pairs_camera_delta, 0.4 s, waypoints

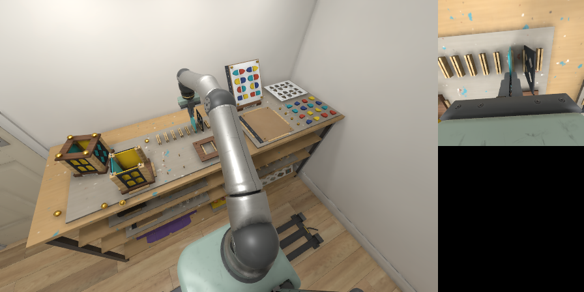R -158 -179 936, 0 64 76, 90 -34 28, 2. Base. Camera 727, 0 -65 -76

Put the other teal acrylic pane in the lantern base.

position x=-5 y=-35 z=-52 rotation rx=+0.0 ry=-0.3 rz=+0.1 grip=-2 | base forward=+0 left=+0 turn_left=+0.0
